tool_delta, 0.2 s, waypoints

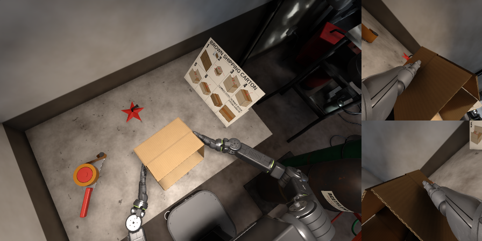R 141 926 202, -86 2 -50, -49 16 86, 26, tips 46 87 63, 22 121 80, 4 131 83, -15 123 81, -34 103 72. L -35 925 53, 81 -1 58, 57 -16 -80, 27, tips 47 -87 63, 22 -121 81, 3 -133 81, -15 -123 81, -34 -103 72. Base. Camera 1821, 8 94 34, 100 -8 0

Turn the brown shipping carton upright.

R521502492507497523498t499500500i500501500m501496505r501498500l501500500 L522497507495502477496t500500500i500501501m500506508r500502502l501500500 B500500500
